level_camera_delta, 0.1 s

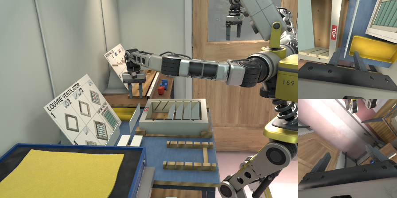R 484 263 1628, 0 100 0, -71 0 -71, 110. L -95 480 1307, 0 100 0, -99 0 16, 40. Base. Camera 609, -2 36 93, 100 6 0

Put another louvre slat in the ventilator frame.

R500500500 L497516480500500501474 B500500500
